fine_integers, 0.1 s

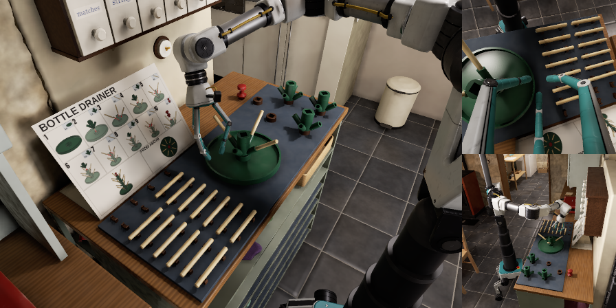R 545 -180 116, -25 30 -92, 90 43 -10, 39, tips 0 -26 199, 22 12 199, -23 13 199. Camera 333 480 723, 17 -73 -66, -97 -23 0
54465,-18005,11620,-14919,-23159,-1709,3869,0,-2575,19924,2211,1241,19947,-2259,1315,19923

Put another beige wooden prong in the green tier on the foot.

59949,-14702,10549,-19454,-21775,-1694,3887,0,-2578,19920,2200,1230,19951,-2259,1327,19918
